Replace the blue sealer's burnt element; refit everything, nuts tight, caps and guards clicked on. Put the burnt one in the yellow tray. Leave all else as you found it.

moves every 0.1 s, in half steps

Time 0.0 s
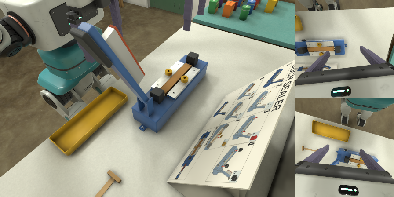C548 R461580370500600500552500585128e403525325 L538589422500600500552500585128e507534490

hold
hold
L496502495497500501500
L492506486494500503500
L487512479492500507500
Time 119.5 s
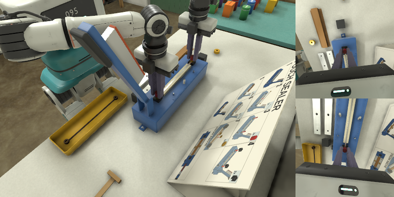C548 R499622358501600500579499438016e427550338 L538622407501600500579499439017e524550481

R498530499 L500530500
R500534500 L502534501
R498534499 L501536503
hold
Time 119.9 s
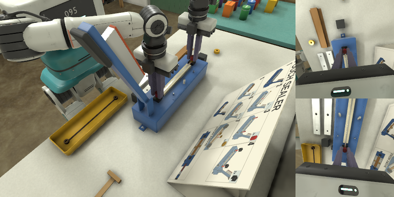C548 R499622358502600500579498438016e427550338 L538622407501600499579498439017e524550481

R498526499 L499526502
R498518499 L499518502
R498508499 L499508502
R498502499 L499502502
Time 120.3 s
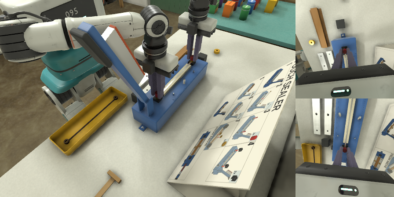C548 R499622358501600500579499438016e427550338 L538622407500600500579499439017e524551481

R498500499 L499500502
hold
hold
R498498499 L500498500
hold
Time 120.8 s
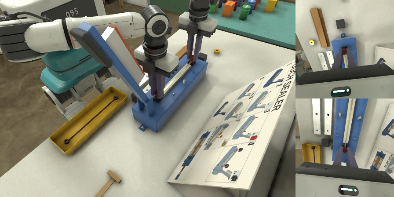C548 R500622358501600500579500438016e427550338 L538622407500600500579500439017e524551481

hold
R498498499499500502518 L499498502500500500518
hold
hold
hold
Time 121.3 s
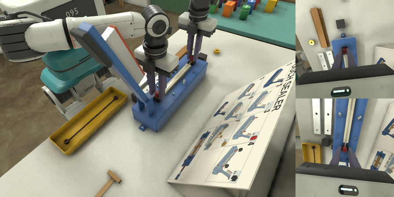C548 R499622358500600500579500438034e427550338 L538622407500600500579500439017e524551481

hold
hold
R500494500 L501494498
R500480500 L501482498e496486500
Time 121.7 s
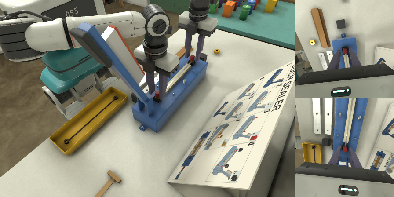C548 R499621358500600500579500438034e427550338 L538621407500600500579500439035e524550481

R498470503500498500500 L502470501
R494466506500492500500 L502462504
R486472513500476500523e488478498 L512472516500500500523
R469486522500454500500 L526496535
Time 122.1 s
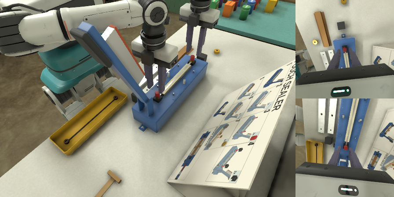C548 R498615359500600500582500443034e426546338 L538615408500600500579500439035e523547482

R460498530500436500500 L538520554
R461504533500424500500 L549536564
R463510529502420501500 L550544565
R466514527501418503500 L546548561e495524541
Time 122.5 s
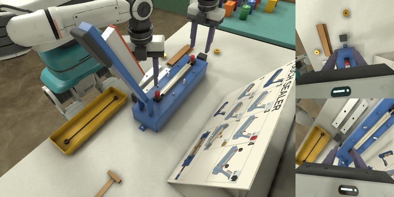C548 R489615366501600500600499498057e421546333 L549621422500600500579500439058e522553493

R470518524499416502500 L535544547e495514529
R471522523500416500500 L523530532e497510517
R472532521502420501500 L512518516e500510509
R473542519502426501500
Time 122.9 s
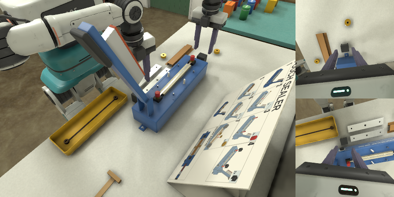C548 R483620371501600500582500558057e419550330 L554628430500600500579500439058e522556497

R479544518499442502500
R487536511500468500500
R495524504500486500500
hold
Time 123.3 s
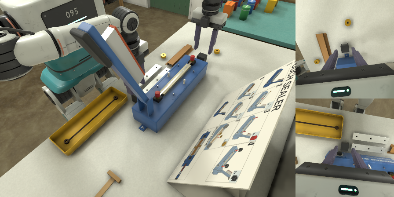C548 R479628374500600500561500579057e420554328 L554629430500600500579500439058e522556497

R500502500
hold
hold
R500516500e502500501 L501516498
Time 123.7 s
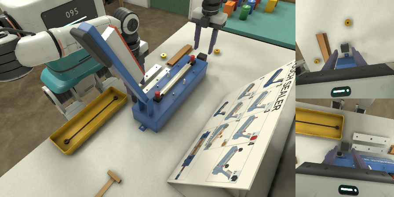C548 R479629374500600500561500579057e420554328 L554629430500600500579500439058e522556497

R500532500 L501532498
R500544500 L501544498500498500500
R500546500 L500548500
R500540500 L498540499
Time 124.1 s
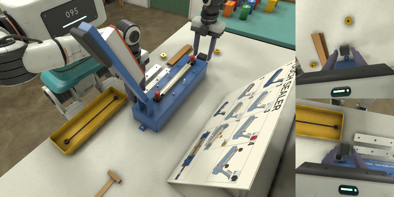C548 R479638374500600500561500579057e421558328 L554638429500600500580500439058e522559496

R500528500 L500528500
R499516502 L500514500
L500504500
hold
R501498498500500500460 L500500500500500500460
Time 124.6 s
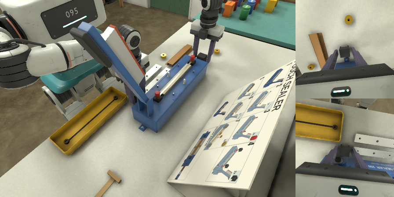C548 R479641374500600500561500579057e421560328 L554641429500600500579500439058e523560496

R501498498500500500460 L500500500500500500460
R500500500500500500460 L500500500500500500460
hold
R500500500500500500463 L500500500500500500460
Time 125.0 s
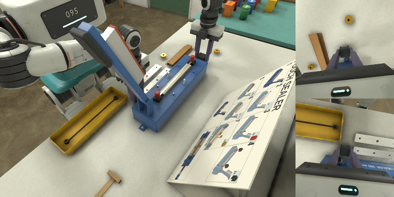C548 R479641374500600500561500579037e421560328 L554641429500600500579500439037e523560496

L500500500500500500490
R500498500 L500496500500500500490
R500486500 L500486500500500500490
R500472500 L500472500
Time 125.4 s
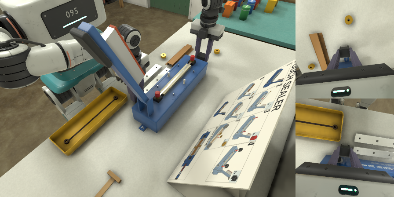C548 R479640374500600500561500579037e421559328 L554640429500600500579500439037e523560496

R500466500 L500466500
R500468500 L500468500
R500480500 L500480500
hold
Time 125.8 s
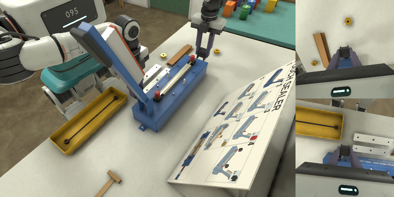C548 R479634374500600500561500579037e420556328 L554634429500600500579500439037e522559497

hold
hold
R500488500500502500500 L500492500
R504470498500506500500 L498482499
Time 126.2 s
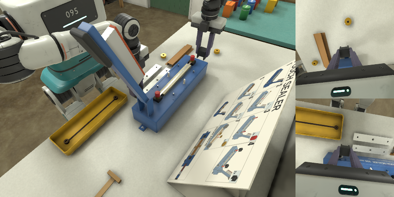C548 R479632374500600500562500579037e420556328 L554633429500600500579500439037e522558497

R509446492500524500500 L495468493e498482496
R517430487500546500500 L490456485
R524432482500566500500 L482446476
R528446479500578500500e503464520 L475442467
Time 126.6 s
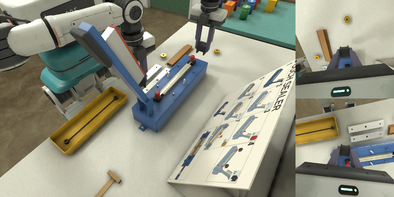C548 R483619371500600500584500555037e420549330 L552624426500600500580500439037e522554495

R529460477500582500500 L470446460
R531470478500584500500 L467450454
R533478475500584500500 L462456449e499468461
R536484472500582500500 L461464451499502502500e498468460
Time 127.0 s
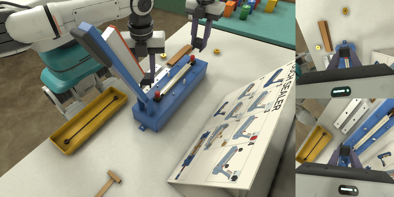C548 R490612366499600500600501494037e422544335 L545612416500600500579500439037e522548488

R541490468499580497500 L466478455
R541494468499572497500 L472490461
R534496473498554499500 L480500475500500500500
R521502482500532500500 L491508488
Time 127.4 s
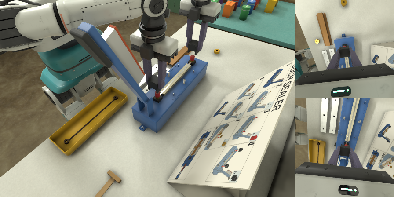C548 R498610359500600500583500444037e426544340 L538609408500600500579500439037e522545481

R511502493500514500500
hold
hold
R500500500
L500502500
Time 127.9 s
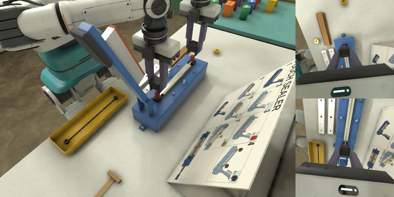C548 R500610358500600500579500439037e427545340 L538610407500600500579500439037e522546481

R500508500 L498510499
R500518500 L497518501
R500526500 L500524500
R500528500 L500528500
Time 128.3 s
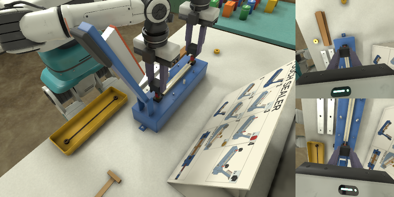C548 R500614358500600500579501439037e427546340 L538614407500600500579500439037e522547481

R500530500 L500530500
R500530500 L500530500
R500526500 L500526500
R500520500 L500522500
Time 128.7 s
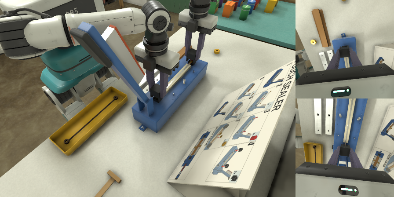C548 R500620358500600500579500439037e427549339 L538620407500600500579500439037e523550481

R500512500 L500512500
hold
hold
hold
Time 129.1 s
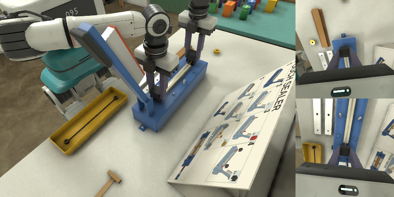C548 R499622358500600500579500439037e427550338 L538621407500600500579499439037e523550481

L503508499
L504506498
L505504496
hold
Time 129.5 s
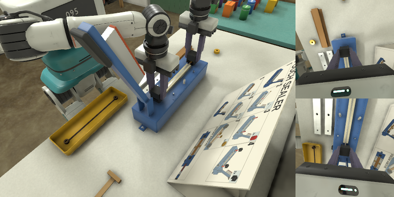C548 R500622358500600500579500439037e427550338 L538621407499600501579501439037e524550480

L500498500
L497498501
L495498504
L495500504
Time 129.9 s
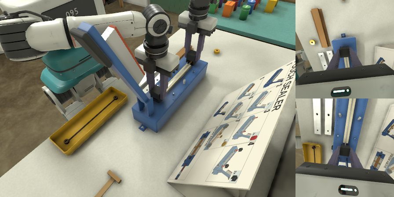C548 R500622358500600500579500439037e427550338 L538621407501600500579499439037e523550481

L495500504
hold
L497502501
L500504500
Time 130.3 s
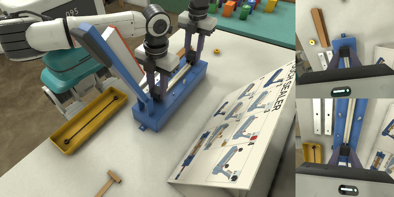C548 R500622358500600500579500439037e427550338 L538621407501600500579499439037e523550482

hold
L500502500
hold
hold
R500508500 L500508500e499496497
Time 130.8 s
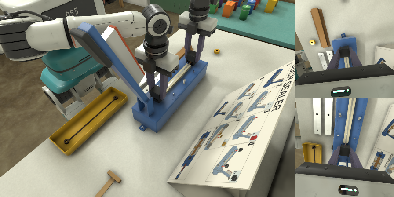C548 R500622358500600500579500439037e427550338 L538622407500600500579500439037e524550481

R500516500 L500514500
R500520500 L500518500
R501520498 L500520500
R501528498500500500500 L500528500
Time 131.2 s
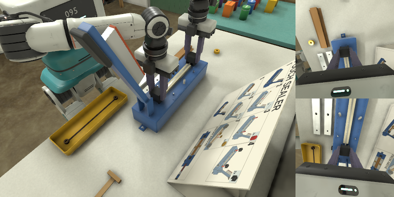C548 R500623358501600500579500439037e428551338 L538623407501600499579499439037e524550481

R501534498 L500534500
R501536498
R501534498
R500524500 L499524502
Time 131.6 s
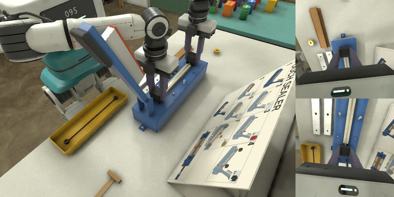C548 R500624358501600500579499439037e428551338 L538624407501600499579499439037e524551481

R500516500 L499516502
R500506500 L499506502
R500498500 L499498502
hold
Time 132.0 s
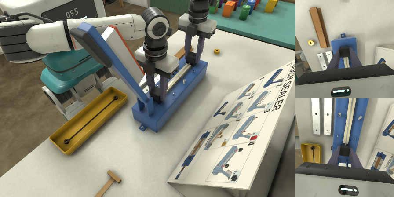C548 R500623358500600500579500439037e427551338 L538624407501600500579499439037e524551481

R500496500 L497496501
hold
hold
R500496500500500500521 L497496501501500503521
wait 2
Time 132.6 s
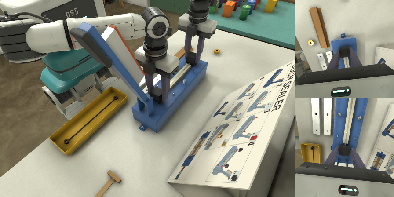C548 R500623358501600500579499439057e427551338 L538624407501600500579499439037e524551481

hold
hold
L500502500500500500500
R500494500 L500494500
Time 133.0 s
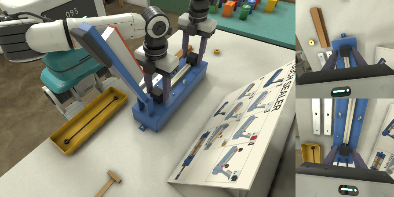C548 R500623358500600500579500439058e427550338 L538623407500600500579500439058e524551481

R500478500 L502478501
R500460500e497476510 L502460501e494480499
R500444500 L501446503
R492450507 L498454520500500500483
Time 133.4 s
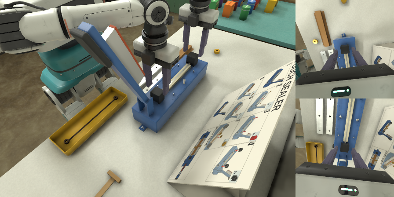C548 R500615358501600500579499439058e427546340 L538615408500600500579500439058e522547482

R480474519 L496478548
R461498536 L495506573
R443514555 L494528588
R432522567 L492544596
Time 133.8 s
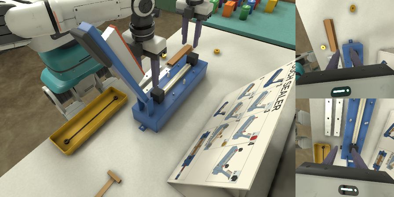C548 R489613368501600500579499439058e422542337 L536616425500600499579499439041e521551496

R426526571 L492552596
R423528555 L494556593
R420530528e466488474 L493558586
R432526503e465492473 L494550568
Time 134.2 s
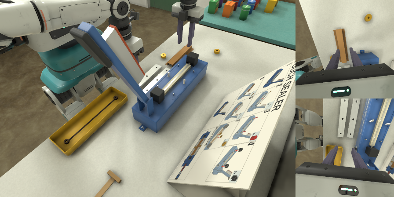C548 R472619377501600499579499439058e415539332 L535628445500600499579499439041e514563515

R456518484 L497536542
R478510483 L500524521
L501510507
R498502499
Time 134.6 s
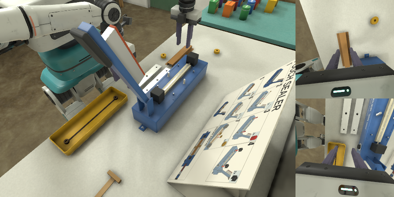C548 R468621375501600500579499439058e411539328 L534633449500600499579500439041e511567521

hold
hold
L500514500
L500528500
L498540499
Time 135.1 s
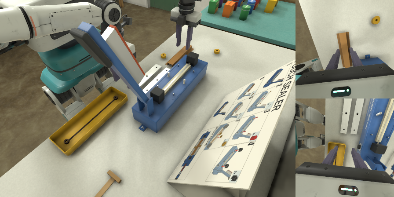C548 R468621375500600500579500439058e411539328 L534636449500600500579500439041e511567520

L497546501
L500540500
L500526500
L500512500500500500500
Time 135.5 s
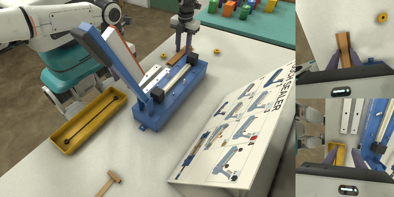C548 R468621375500600500579500439058e411539328 L534644449500600500579500439041e511569520

hold
hold
L500498500500500500497
hold
hold
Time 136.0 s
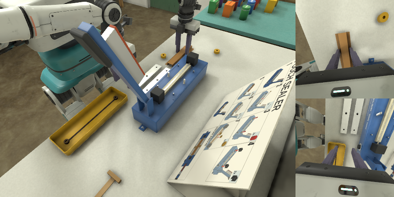C548 R468621375500600500579500439058e411539328 L534644449500600500579500439041e511569520

hold
hold
L500500500500500500497
hold
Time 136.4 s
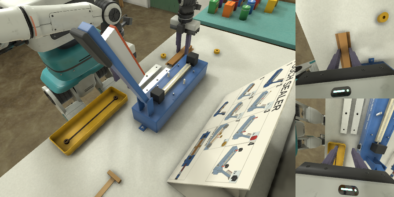C548 R468621375500600500579500439058e411539328 L534644449500600500579500439035e511569520

L500500500500500500497
hold
L500500500500500500497
hold
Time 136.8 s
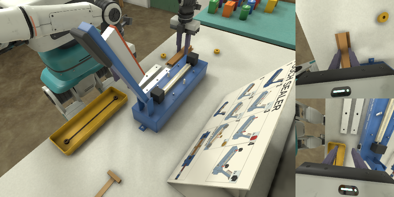C548 R468621375500600500579500439058e411539328 L534644449500600500579500439029e511569520

L500500500500500500497
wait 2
L500498500
L501486498
L501474498
L500466500
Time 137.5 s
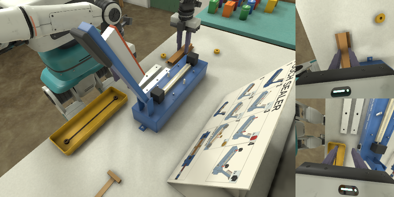C548 R468621375500600500579500439058e411539328 L534640449500600500579500439029e511568520

L499468502
L500480500
hold
hold
hold
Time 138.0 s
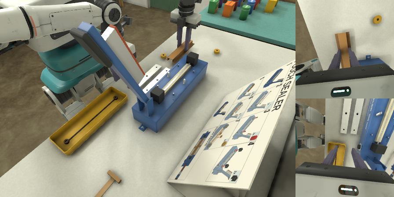C548 R468621375500600500579500439058e411539328 L534637449500600500579500439029e511568520

L499488497e500486496
L497472489e505482491
L494454469
L491444451
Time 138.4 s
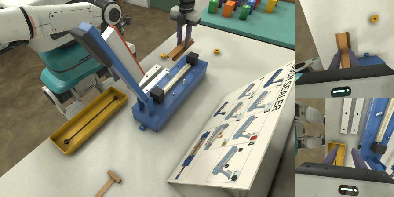C548 R468621375500600500579500439058e411539328 L533631446500600500579500439029e513564518

L489440434
L485444425
L482450418
L481454416
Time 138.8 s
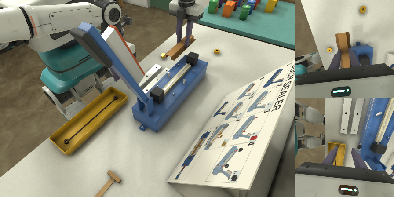C548 R468621375500600500579500439058e411539328 L531620432500600500579500439029e519554503

L482458414e514452418
L481464411e509454415
L480470409
L481478407
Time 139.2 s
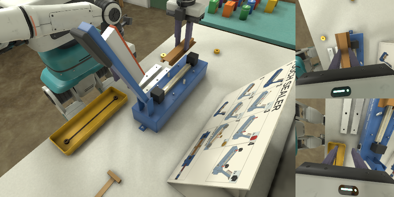C548 R468621375500600500579499439058e411539328 L526610410500600501579501439029e521545484

L482490405
L482506410
L486526428e495498431
L490544448
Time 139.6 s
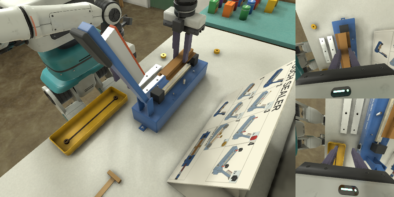C548 R468621375500600500579500439058e411539328 L523611391500600501579501439029e521542465

L495542472
L499530490
L500516500
hold
